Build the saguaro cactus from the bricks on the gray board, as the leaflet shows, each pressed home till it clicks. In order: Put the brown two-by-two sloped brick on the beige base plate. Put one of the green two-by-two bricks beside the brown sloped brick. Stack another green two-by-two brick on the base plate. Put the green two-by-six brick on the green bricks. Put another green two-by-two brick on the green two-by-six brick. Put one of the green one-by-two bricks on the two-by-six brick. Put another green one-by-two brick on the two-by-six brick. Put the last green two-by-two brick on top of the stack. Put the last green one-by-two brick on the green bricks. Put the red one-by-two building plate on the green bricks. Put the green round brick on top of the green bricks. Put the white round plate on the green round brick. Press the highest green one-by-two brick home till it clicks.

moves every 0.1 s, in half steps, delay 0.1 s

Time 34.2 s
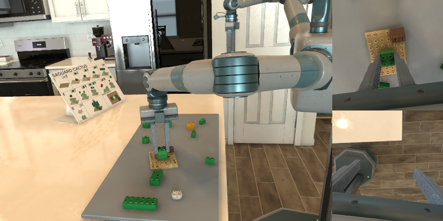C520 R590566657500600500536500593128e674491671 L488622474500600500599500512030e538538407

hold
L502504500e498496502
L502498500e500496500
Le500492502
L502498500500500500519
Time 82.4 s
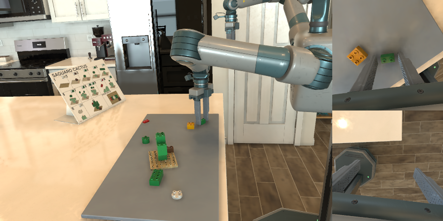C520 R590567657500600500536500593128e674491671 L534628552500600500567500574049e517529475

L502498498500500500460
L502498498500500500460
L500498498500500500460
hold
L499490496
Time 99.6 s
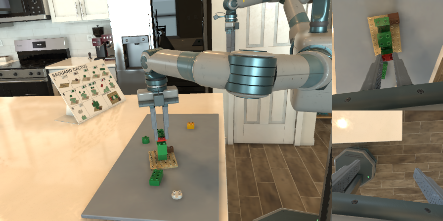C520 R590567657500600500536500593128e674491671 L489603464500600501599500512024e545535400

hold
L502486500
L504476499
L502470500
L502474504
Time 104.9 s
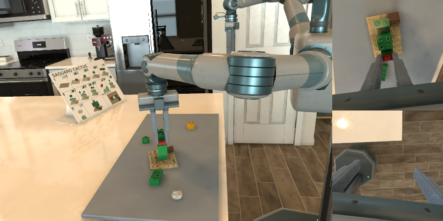C520 R590567657500600500536500593128e674491671 L489607464500600500599500512024e545536400

L502502502
L502504502
L502506502
hold
L502506502
hold
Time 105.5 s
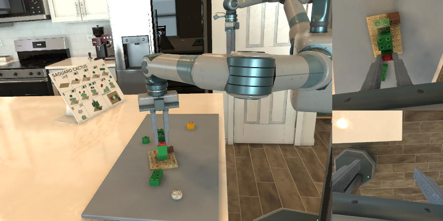C520 R590566657500600500536500593128e674491671 L489607464500600500599500512024e544536400

hold
hold
L502504502
L502506502
L502508502
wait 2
L502504502
L502498500
L502496500
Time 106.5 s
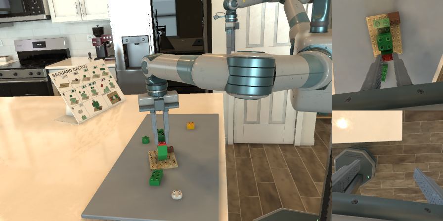C520 R590567657500600500536500593128e674491671 L489607464500600500599500512024e544536400

L502496500502500500519
hold
hold
L504496499500500502500
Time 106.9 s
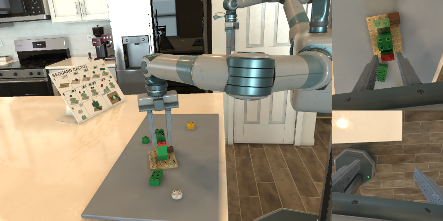C520 R590566657500600500536500593128e674491671 L489607464500600500599499512043e545536400

L504494499
L502478500
L501460504500498500500
L491440523500494500500
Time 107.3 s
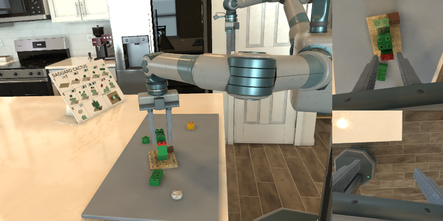C520 R590566657500600500536500593128e674491671 L489605465500600500599500512043e545536400

L482434549500488500500
L468452583500478500500e447452577
L457480608500466500500e434456599
L451510621500460500500e428470612
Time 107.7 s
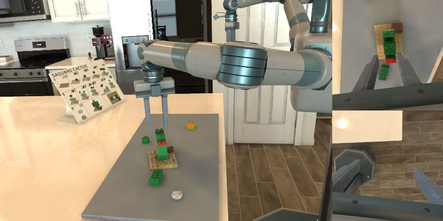C520 R590566657500600500536500593128e674491671 L485597475500600500597500522043e538529409

L450532625500456500500
L451546623500456500500
L453556619500456502500
L456564611500456502500
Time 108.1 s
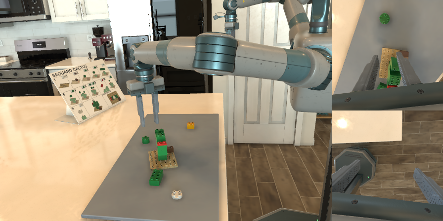C520 R590567657500600500536500593128e674491671 L476603496501600500589499546043e527528428

L460570598500456502500
L468572579502456502500
L475568560502460502500
L486556534502470502500
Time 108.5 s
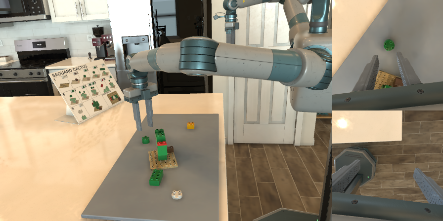C520 R590567657500600500536500593128e674491671 L470615510501600500575499566043e520532443

L494542517500480502500
L499524506
hold
hold
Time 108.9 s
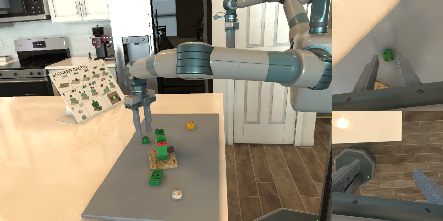C520 R590567657500600500536500593128e674491671 L469620513500600500569500573043e519535446

L502500498
L502500498
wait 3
L501498496
hold
hold
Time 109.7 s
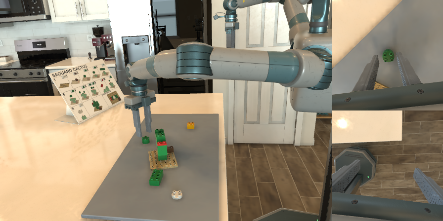C520 R590567657500600500536500593128e674491671 L469620513500600500569500573043e519535446

hold
hold
L506504497500500500485
L510512497500502500500
L510518497e498506502
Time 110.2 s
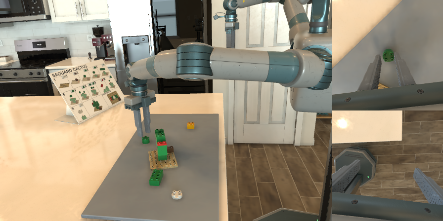C520 R590567657500600500536500593128e674491671 L469621512500600500569500572028e519535445

L506518497e499504504
L504516498
L502512500
L502510500
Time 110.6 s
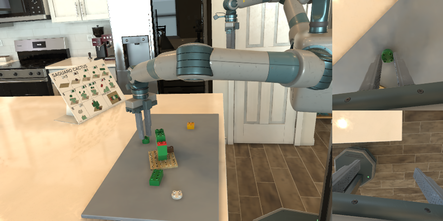C520 R590567657500600500536500593128e674491671 L470624512500600500569500572028e519536445

L502508500
hold
L502502498502500502472
hold
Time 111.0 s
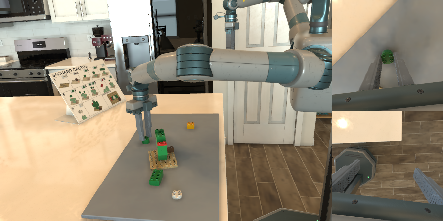C520 R590567657500600500536500593128e674491671 L470625512500600500569500572024e519536445

L502502498500500500500
hold
L502498498
L502480498
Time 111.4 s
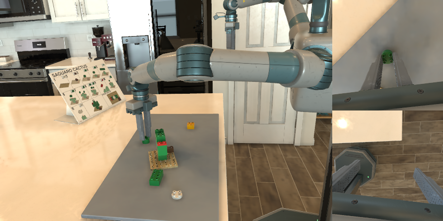C520 R590567657500600500536500593128e674491671 L470625512500600500569500572024e519536445

L503456496
L508420487502506500500
L515394474500514500500
L526382450500528500500
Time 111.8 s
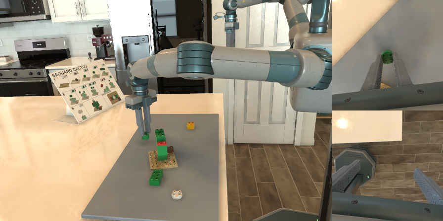C520 R590567657500600500536500593128e674491671 L471615511500600501571500570024e520532442

L537384425500540500500
L546400403500550500500e547464409
L554416388500554498500e554472400
L557436380498554498500e557490396
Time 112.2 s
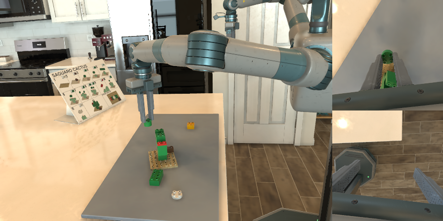C520 R590567657500600500536500593128e674491671 L477598497499600501587500550024e528525428

L559454379498554498500e559504396
L552476390498552498500
L545496408500546498500
L532512435500536498500
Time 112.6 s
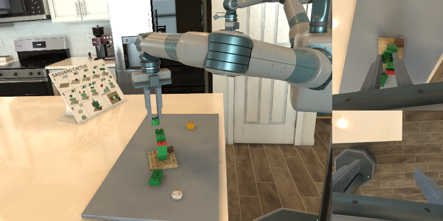C520 R590566657500600500536500593128e674491671 L485592479499600501597501523024e538527411

L521518461500524498500
L512516480
hold
L504502498
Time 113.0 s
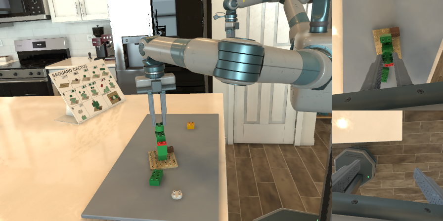C520 R590567657500600500536500593128e674491671 L488595474500600501599500512024e540530407

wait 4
L502498502
hold
hold
hold
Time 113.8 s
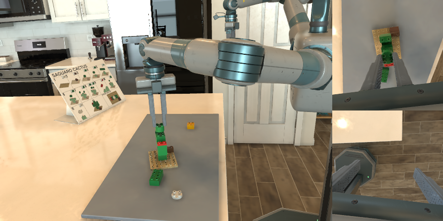C520 R590567657500600500536500593128e674491671 L488595474500600501599500512024e540530407

hold
L502504498500502500500
L504510498
L504510498
hold
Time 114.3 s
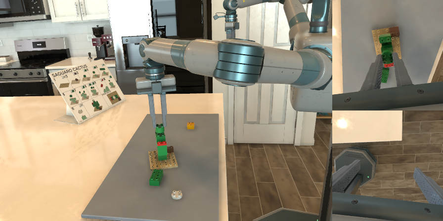C520 R590567657500600500536500593128e674491671 L488596474500600500599500512024e540530407

hold
hold
L502504500
L500510500
L500512498
